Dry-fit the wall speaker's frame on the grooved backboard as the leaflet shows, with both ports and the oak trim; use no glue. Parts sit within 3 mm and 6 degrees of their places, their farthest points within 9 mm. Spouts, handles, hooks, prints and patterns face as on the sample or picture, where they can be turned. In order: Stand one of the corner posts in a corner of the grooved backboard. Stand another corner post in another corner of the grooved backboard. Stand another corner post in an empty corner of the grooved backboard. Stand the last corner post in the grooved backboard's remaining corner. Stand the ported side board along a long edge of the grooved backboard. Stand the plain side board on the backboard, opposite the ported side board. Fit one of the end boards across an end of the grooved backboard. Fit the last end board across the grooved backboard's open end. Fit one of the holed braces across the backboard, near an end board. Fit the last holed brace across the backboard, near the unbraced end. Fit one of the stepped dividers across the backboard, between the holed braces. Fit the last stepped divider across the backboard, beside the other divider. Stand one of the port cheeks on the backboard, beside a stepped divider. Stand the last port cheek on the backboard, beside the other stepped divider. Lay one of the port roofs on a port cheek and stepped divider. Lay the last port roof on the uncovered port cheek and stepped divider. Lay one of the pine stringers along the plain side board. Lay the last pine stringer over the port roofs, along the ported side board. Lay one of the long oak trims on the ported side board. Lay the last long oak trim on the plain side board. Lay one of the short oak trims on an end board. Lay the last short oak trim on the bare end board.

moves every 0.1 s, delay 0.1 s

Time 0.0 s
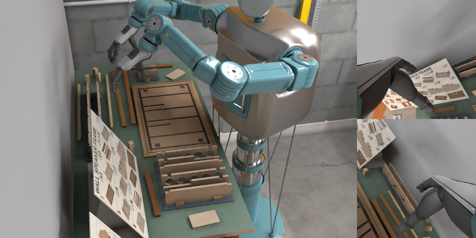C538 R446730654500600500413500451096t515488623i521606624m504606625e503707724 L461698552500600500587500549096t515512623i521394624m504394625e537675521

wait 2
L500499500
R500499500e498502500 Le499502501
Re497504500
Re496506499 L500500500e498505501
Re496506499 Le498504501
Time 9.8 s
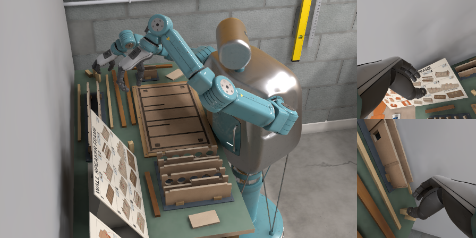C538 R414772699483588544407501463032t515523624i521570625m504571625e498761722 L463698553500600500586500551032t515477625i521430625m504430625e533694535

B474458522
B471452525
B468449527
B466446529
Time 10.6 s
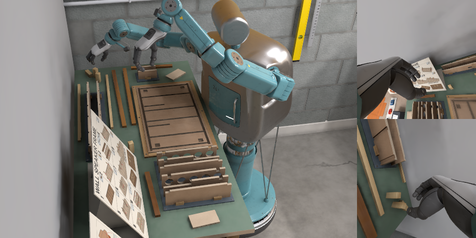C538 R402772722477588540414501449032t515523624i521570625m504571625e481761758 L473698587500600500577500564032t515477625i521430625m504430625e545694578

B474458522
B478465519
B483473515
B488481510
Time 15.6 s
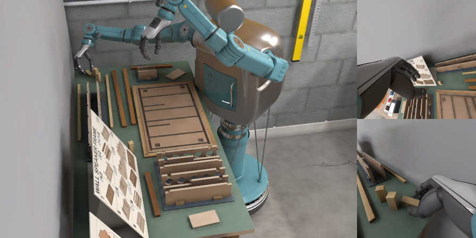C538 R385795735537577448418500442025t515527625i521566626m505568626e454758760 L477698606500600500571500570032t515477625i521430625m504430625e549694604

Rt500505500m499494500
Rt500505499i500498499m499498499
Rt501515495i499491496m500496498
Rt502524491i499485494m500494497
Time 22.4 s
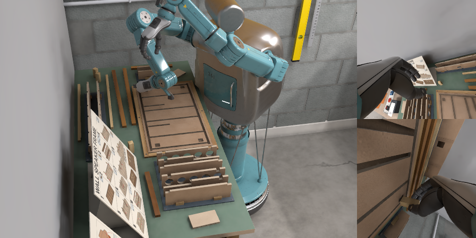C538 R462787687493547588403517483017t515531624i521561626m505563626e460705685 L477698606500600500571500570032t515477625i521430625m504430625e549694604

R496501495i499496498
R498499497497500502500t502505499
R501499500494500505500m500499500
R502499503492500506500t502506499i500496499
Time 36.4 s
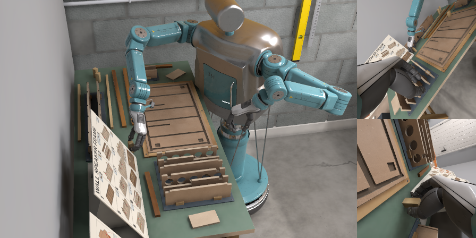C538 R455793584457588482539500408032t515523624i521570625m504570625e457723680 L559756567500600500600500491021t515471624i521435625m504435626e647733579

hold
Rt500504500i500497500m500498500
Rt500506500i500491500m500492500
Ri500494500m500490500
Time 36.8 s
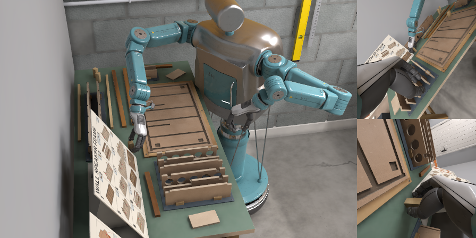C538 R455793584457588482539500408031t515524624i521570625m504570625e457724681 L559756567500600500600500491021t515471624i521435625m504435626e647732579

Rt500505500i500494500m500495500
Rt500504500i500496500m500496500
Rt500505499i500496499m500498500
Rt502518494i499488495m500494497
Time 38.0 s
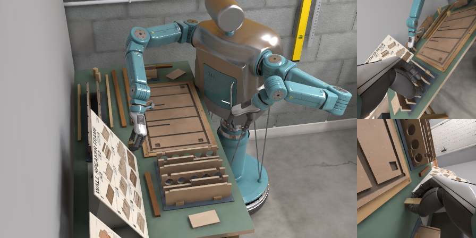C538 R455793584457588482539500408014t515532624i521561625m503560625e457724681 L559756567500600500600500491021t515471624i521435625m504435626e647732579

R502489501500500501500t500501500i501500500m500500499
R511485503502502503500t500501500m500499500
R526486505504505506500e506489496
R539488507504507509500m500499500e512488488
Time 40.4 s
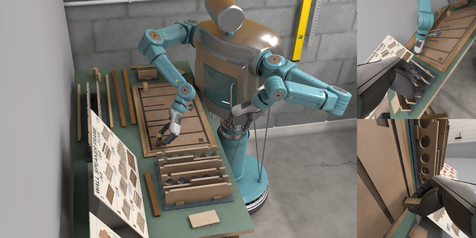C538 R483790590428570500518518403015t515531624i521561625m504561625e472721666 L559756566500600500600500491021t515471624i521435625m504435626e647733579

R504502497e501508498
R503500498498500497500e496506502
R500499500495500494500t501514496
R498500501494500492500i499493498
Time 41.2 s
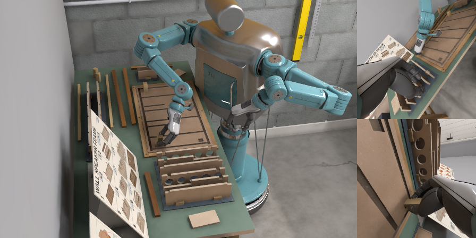C538 R483790590438578493519506402015t514531624i521561625m504561625e465726671 L559756567500600500600500491021t515471624i521435625m504435626e647732579

R497500502494500491500
R496501502493500490500t502512497
R495502503493500490500
R496502502498500497500t502511497i499495499
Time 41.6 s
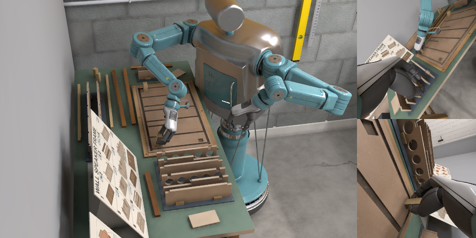C538 R483791590449585485520494402015t515530624i522561625m504561625e459729678 L559756567500600500600500491021t515471624i521435625m504435626e647732579

R498503500503500504500e505495494
R498503500504500506500
Rt501509498
hold
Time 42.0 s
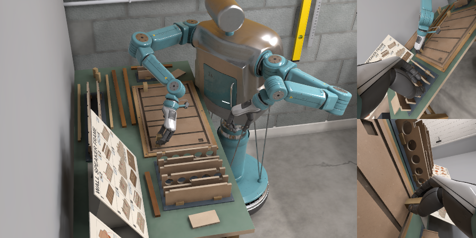C538 R482791591447584486520496402015t515531624i521562625m504561626e460727676 L559756566500600500600500491021t515471624i521435625m504435626e647733579

Rt501508498
R498502500
Rt501507498i500495498
hold
Rt500507498
Rt500510497i500493498
R498503500t501517495i499489496m500493497
R497505500t502526491i499483494m501490496
R497507500t503527489i499482493
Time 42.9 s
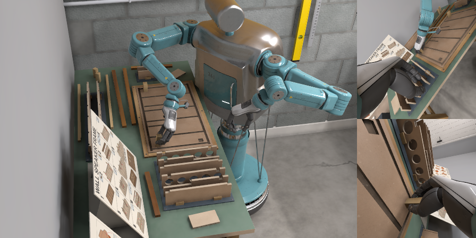C538 R482791591447584486520496402015t515531624i521561625m504561625e460728676 L559756567500600500600500491021t515471624i521435625m504435626e647733579

R497508500
Rt503526491i499484494m500490496
R497507501t503525491
hold
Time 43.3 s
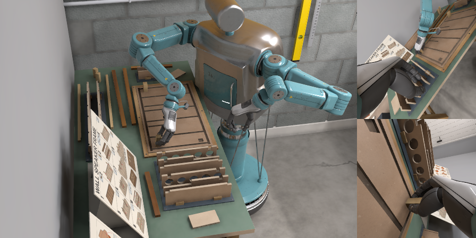C538 R482792591447584485520496402014t515532624i521561625m504561625e460728676 L559756567500600500600500491021t515471624i521435625m504435626e647733579

Rt503522492i499486495m500490496
Rt503521493i499487495m500491496
Rt503520493
Rt503519494i499488496
Rm501492497
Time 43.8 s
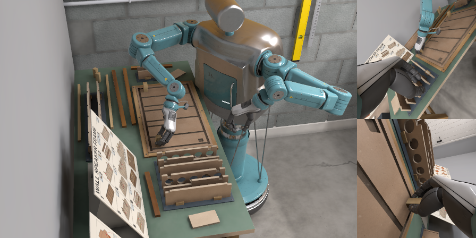C538 R482792591447584485520496402014t514532624i521561625m503561625e460728676 L559756567500600500600500491021t515471624i521435625m504435626e647733579

Ri500487496
hold
R499503500
R500501500500500500500t502515496i499490497m500493498
R500500500t501505499i499497499m500498499
Rt500500499i500501500m500501500
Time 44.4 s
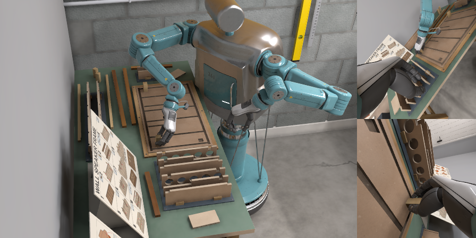C538 R482792590447584485520495402015t514531624i521561625m504561626e460728676 L559756567500600500600500491021t515471624i521435625m504435626e647733579

Rt500499500i500502500m500501500
Rt500499500i500502500m500502500
Rt500498500i500502500m500502500
Rt500495500i500505500m500506500
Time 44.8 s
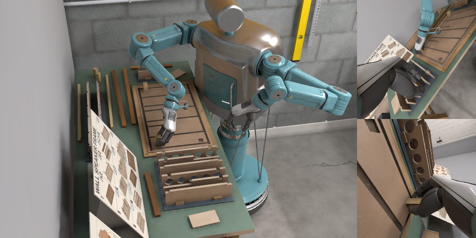C538 R482792591447584485520496402020t514529624i521564625m504564626e460728676 L559756567500600500600500491021t515471624i521435625m504435626e647733579

Rm500505499
Rt501497500
hold
R500499500i500501500
R500492500m501500500
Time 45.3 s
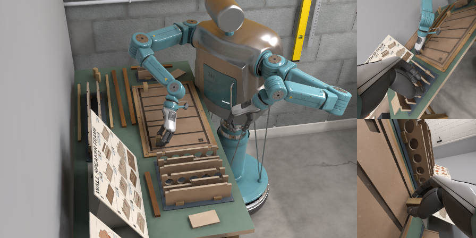C538 R482792591447584485520496402029t515525624i521568625m503569625e460728676 L559756567500600500600500491021t515471624i521435625m504435626e647733579

R500484500
R500480500
R500482501
R500488500e501488502
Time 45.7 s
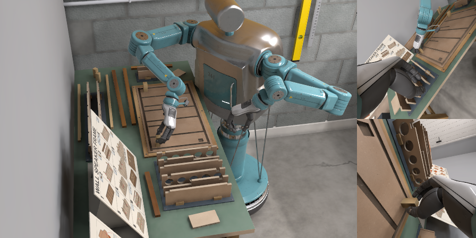C538 R482786591447584485520496402029t515525624i521569625m504569625e460724677 L559756567500600500600500491021t515471624i521435625m504435626e647733579

R500495500e501492501
Re501499499
hold
hold
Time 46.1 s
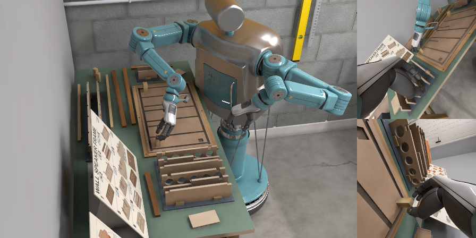C538 R482783591447584485520496402029t515525624i521569625m504569625e460722677 L559756567500600500600500491021t515471624i521435625m504435626e647733579

hold
R499491501
R497483504500502500500t500499500i500501500m500502500
R490479515500507500500
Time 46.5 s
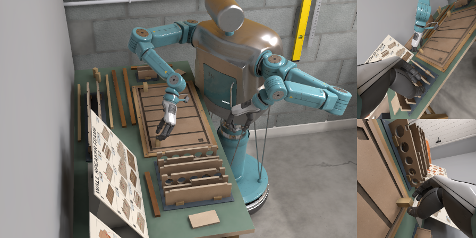C538 R482781591447584485520496402029t515525624i521569625m504569625e460721678 L559756567500600500600500491021t515471624i521435625m504435626e647733579

R483482526500513499500i500501500
R477489534500517499500t500499500e489488520
R475497537500519499500e489491520
R474500539500519499500e488494522
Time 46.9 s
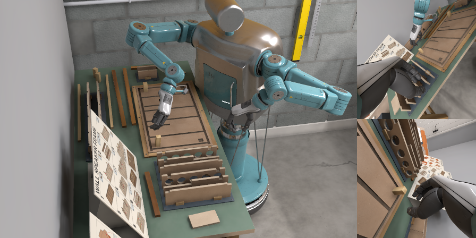C538 R474775602446584495501495400032t515524624i521570625m504571625e455716686 L559756567500600500600500491021t515471624i521435625m504435626e647733579

R474500539500519499500
R473500539500519499500
R473500538500520499500
R473500538500520499500e491498522
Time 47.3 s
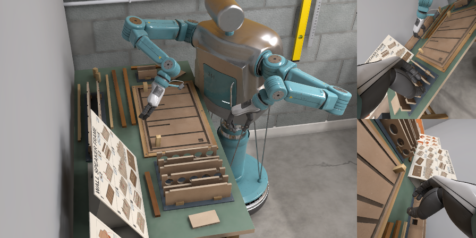C538 R464775619448585509474495404032t515523624i521570625m504571625e450716696 L559756567500600500600500491021t515471624i521435625m504435626e647733579

R474500538500519500500e492498522
R474500539500519500500e492499524
R474499539500519499500e492500526
R473500539500519499500e493502526
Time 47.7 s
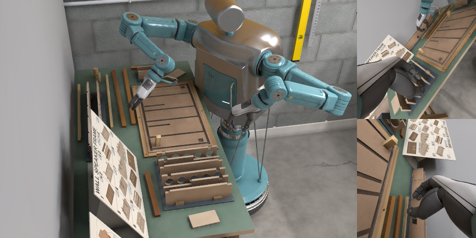C538 R453775636454586522448494415032t515523624i521570625m504571625e447716706 L559756567500600500600500491021t515471624i521435625m504435626e647733579

R473501539500519499500e493504528
R473500539500519499500e495502528
R473500539500519499500e496502528
R472500539500520499500
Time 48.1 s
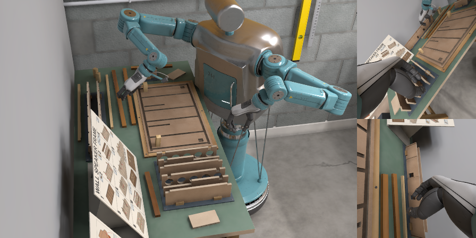C538 R442775653463587533427495432032t515523624i521570625m504571625e444717718 L559756567500600500600500491021t515471624i521435625m504435626e647732579

R472500539500520499500
R473499539500519499500
R473499539500519499500
R473500539500519499500e502502527
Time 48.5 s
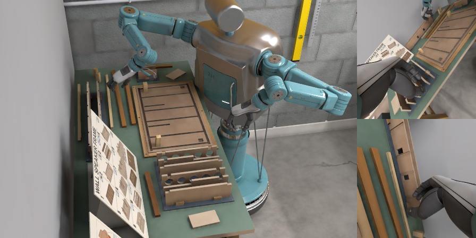C538 R431775669475588541411496454032t515523624i521570625m504571625e443720731 L559756567500600500600500491021t515471624i521435625m504435626e647733579

R473500539500519499500
R472500540500519500500
R472500540500519500500
R472500540500519499500
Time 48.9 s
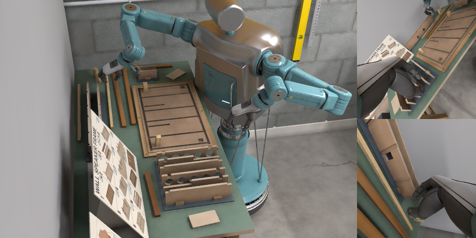C538 R420775686488588546402497481032t515523624i521570625m504571625e445722742 L559756567500600500600500491021t515471624i521435625m504435626e647732579

R473499540500519499500
R473500540500519499500
R473500540500519500500e504503515
R473503539500518500500
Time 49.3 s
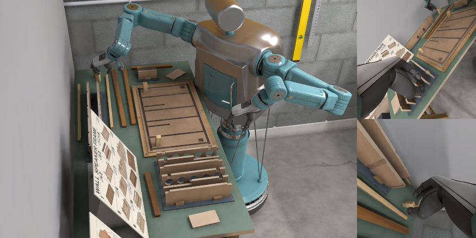C538 R409775703503588547400499508032t515523624i521570625m504571625e447724751 L559756567500600500600500491021t515471624i521435625m504435626e647732579

R476506535500516500500
R484513524500511499500
R493517511
R498513502
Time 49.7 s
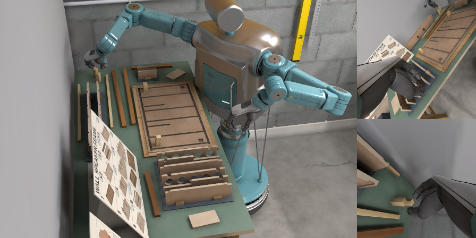C538 R401779715513588545404500528032t515523624i521570625m504571625e448727753 L559756567500600500600500491021t515471624i521435625m504435626e647733579

R500505500500500501500
hold
R500500500
hold
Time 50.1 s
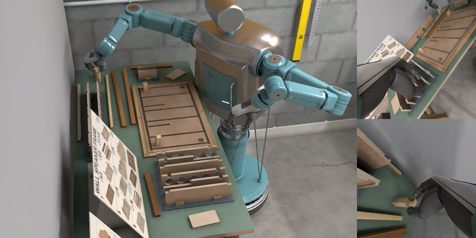C538 R401781715513588545404500528032t515523624i521570625m504571625e448727753 L559756567500600500600500491021t515471624i521435625m504435626e647733579

hold
hold
R500507499
R500514499
R499520500
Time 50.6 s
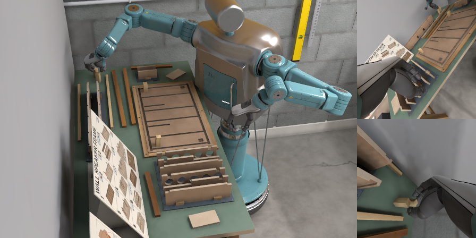C538 R401784715513588545404500528032t515523624i521570625m504571625e447728753 L559756567500600500600500491021t515471624i521435625m504435626e647733579

R499522500
R500520500
R500517500
R500510500
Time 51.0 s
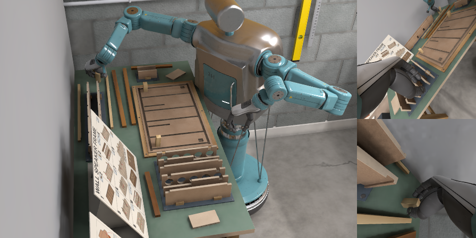C538 R401792715513588545404500528032t515523624i521570625m504571625e447730752 L559756567500600500600500491021t515471624i521435625m504435626e647733579

hold
hold
Rt500502500i500497500m500498500
Rt500508500i500492500m500492500
Rt500503500i500497500m500497500
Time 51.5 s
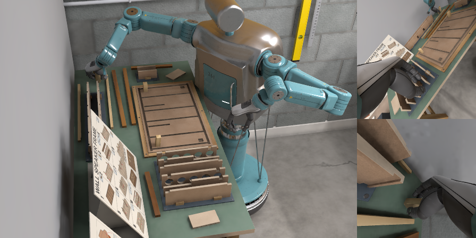C538 R401793715513588545404500528029t515524624i521568625m504569625e447731752 L559756567500600500600500491021t515471624i521435625m504435626e647733579

Rt501510498i499494498m500497499
Rt500501500i500497500m500498500
Rt500502500i500497500m500496500
Rt500496501i500502501
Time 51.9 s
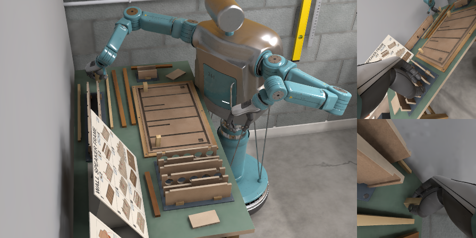C538 R401793715513588545404500528019t515530624i521563625m504564625e447731752 L559756567500600500600500491021t515471624i521435625m504435626e647733579

Rt500499500i500499500
Rt501515496i500490497m500497499
Rt503528490i499481493m500492497
Rt504534485i499478490m500489495
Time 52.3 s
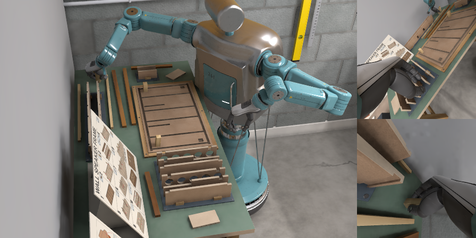C538 R401793715513588545404500528016t515531624i521561625m504562625e447731752 L559756567500600500600500491021t515471624i521435625m504435626e647733579

Rt504532486
Ri498478491m500488495
Rt504531486i495480491
Rt505530487i494482492m500489495
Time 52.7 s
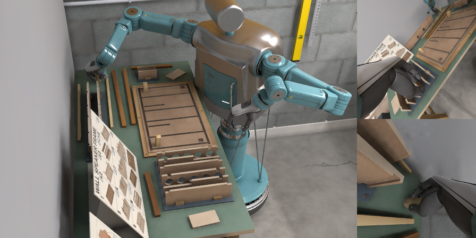C538 R401793715513588545404500528012t514533624i526558624m504562625e447731752 L559756567500600500600500491021t515471624i521435625m504435626e647733579

Rt505524490i496484494m501488495
R501495499t501512497i501490497m501494498e500494499
R501486499t495495502i503508503m501498500
R507478493500496499500
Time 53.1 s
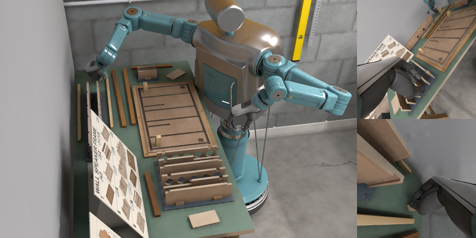C538 R401791715513588545404500528001t519540622i521550622m503562625e447729752 L559756567500600500600500491021t515471624i521435625m504435626e647732579

R519475483500491498500i502506502
R530479472500486498500t499498500i501503501m500499500
R537489466500483498500t501498501i499503501
R540497463500482497500t501498501
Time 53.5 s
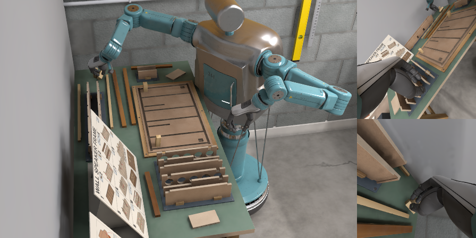C538 R410783707508588546401502513010t514535623i523558625m504562626e447727751 L559756567500600500600500491021t515471624i521435625m504435626e647733579

R542501462500481496500e495491482
R542501461499481496500i499501500
R542500462499481497500t500499500
R542501462500482497500
